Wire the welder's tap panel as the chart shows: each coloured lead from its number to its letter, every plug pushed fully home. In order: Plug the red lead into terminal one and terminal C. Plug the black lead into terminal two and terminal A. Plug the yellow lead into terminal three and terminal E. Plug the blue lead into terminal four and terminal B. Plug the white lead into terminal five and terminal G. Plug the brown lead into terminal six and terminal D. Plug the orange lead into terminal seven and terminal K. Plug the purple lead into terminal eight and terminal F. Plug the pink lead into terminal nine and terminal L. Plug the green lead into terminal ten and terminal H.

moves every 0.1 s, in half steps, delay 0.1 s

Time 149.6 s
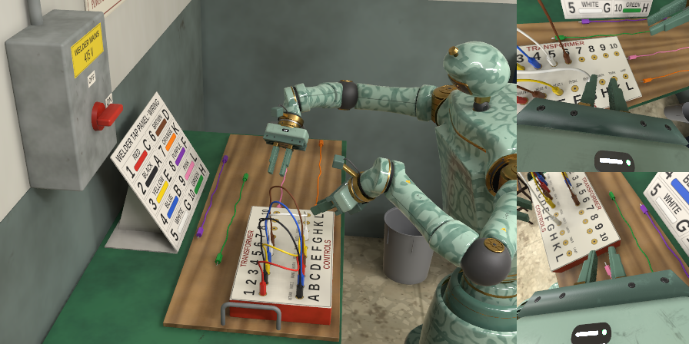C529 R514714644472570435408498538021e572694735 L537713600437564544556499583022e610692516

B489446449
L502498498 B490450454
B492458461
B494468470
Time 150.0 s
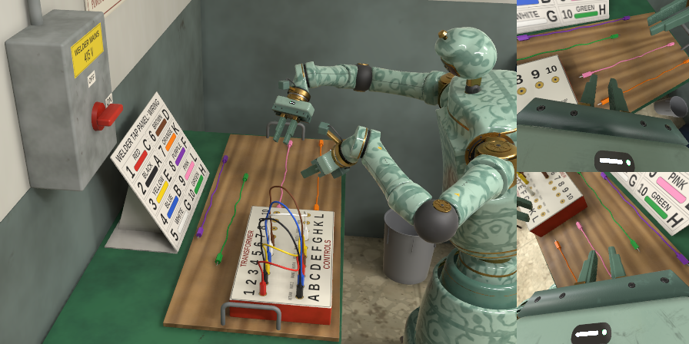C529 R519714691463570439414499551021e590695773 L536713645444564552568499573022e595691550

B496479480
hold
hold
hold
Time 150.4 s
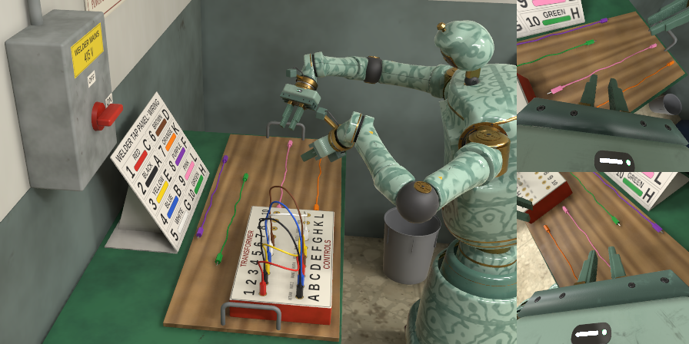C529 R524714711459570442418499557021e599695787 L537713663447564556572499569022e590692565

hold
hold
hold
hold
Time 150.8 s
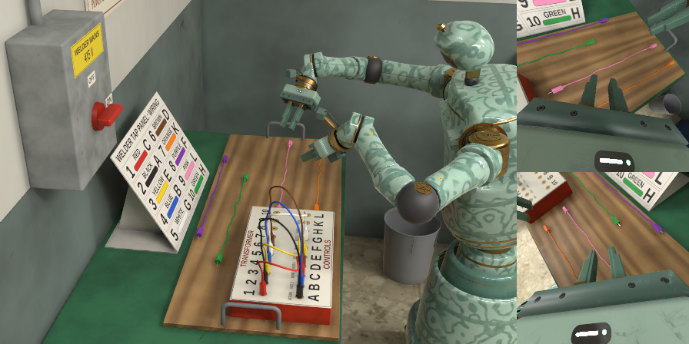C529 R524714711459570442418499557021e599695787 L537713663447564556572499569022e590692565

hold
hold
R506500505504500498530 L502500498496504500530
R509502509509498495500 L503504494490508499500
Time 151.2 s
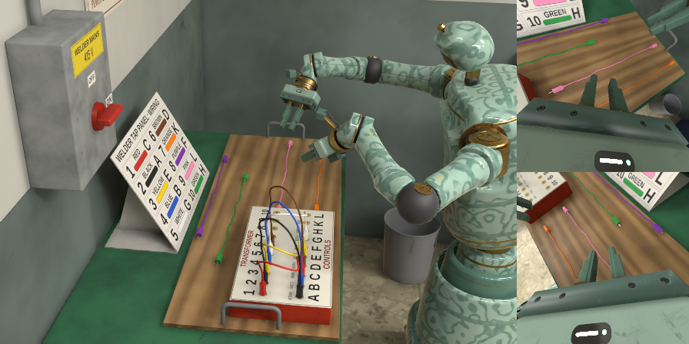C529 R523714710459570442417499556021e599695787 L537713663447564556572499569022e590692565

R516506516517496490500 L505508493482514498500
R524510521524494485500 L507510491474518495500
R527512525528494481500 L508512487470520495500
R527512527530494481500 L508514487468522496500
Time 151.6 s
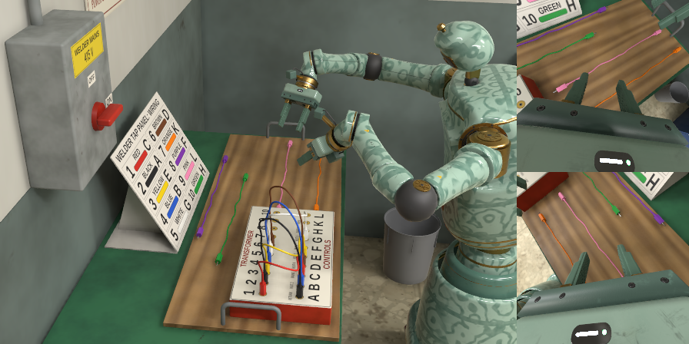C529 R527715713466579449416498554051e598691787 L538714661454572552579506562052e589690566

R527510527530494481500 L508514487468524496500
R529510529530494481500 L508512487468524494500
R529512529530492481500 L506512487468522494500
R529512527530492481500 L506512487468522494500
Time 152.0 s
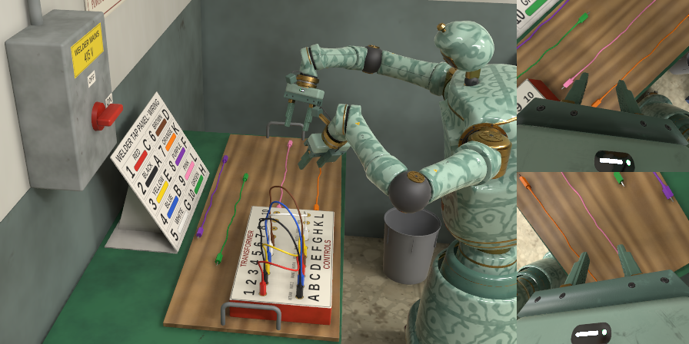C529 R532718719479592467413498550051e597683784 L539718658464584541588516544052e586686569

R527510527530494481500 L508514487468522494500
R527510527530494481500 L508512487468522496500
R527512527530494481500 L508512487468522496500
R527514527532492484500 L508514487468520494500
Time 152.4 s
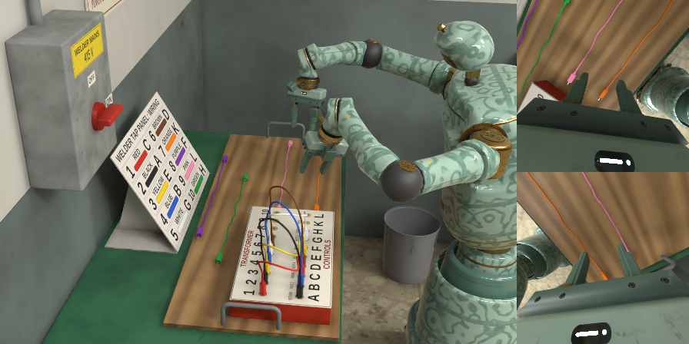C529 R538721725494599488411500545051e595677780 L540721655473593525595521524052e582683575

R527516527532490486500 L506518487467516492500
R527520527532486488500 L508520487463512490500
R525522527531484489500 L507522489463508490500
R525524525531484491500 L507522489463506490500
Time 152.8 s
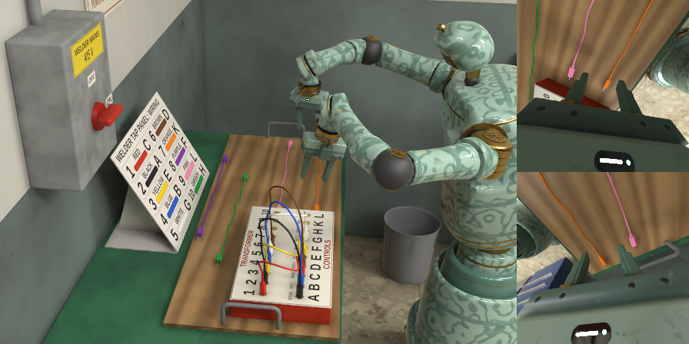C529 R544725731504599511408500538051e593673775 L542725652481598504598519507052e578678582

R527524525531484493500 L507522489463508490500
R525524525531484493500 L507522489463508490500
R525524525531486491500 L507522489463506490500
R525524525531486491500 L508522487463508490500
